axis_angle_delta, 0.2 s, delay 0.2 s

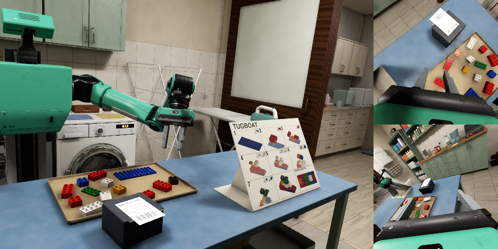R 570 -209 227, 83 48 -27, 39 -86 -33, 110. L 747 306 186, 28 -31 -91, -78 -62 -3, 40. Base. Camera 1438 -189 431, -77 61 -20, 61 79 8

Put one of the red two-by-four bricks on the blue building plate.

right position: 0.0 0.0 0.0; rotation: -0.21 -0.97 0.13 0.1
left position: -2.2 -6.5 -6.8; rotation: 0.07 0.15 -0.99 18.0
base: 0.0 0.0 0.0
